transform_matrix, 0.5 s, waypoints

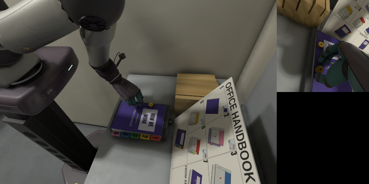R 351 135 68, 0 0 -100, 95 -33 0, 26, tips 15 26 124, 24 68 125, 7 67 125, -10 40 66, -22 39 59. Base. Camera 535 -267 586, -25 64 -72, 97 22 -13
matrix: 0.326 0.945 0.003 0.351 0.945 -0.326 0.004 0.135 0.005 0.002 -1.000 0.068; gripper: 0.026; thumb: 0.015 0.026 0.124; index: 0.024 0.068 0.125; middle: 0.007 0.067 0.125; ring: -0.010 0.040 0.066; little: -0.022 0.039 0.059
base: 0.000 0.000 0.000

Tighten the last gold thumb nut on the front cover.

matrix: -0.674 0.738 -0.002 0.349 0.738 0.674 0.005 0.133 0.005 0.001 -1.000 0.068; thumb: 0.014 0.026 0.124; little: -0.021 0.038 0.059
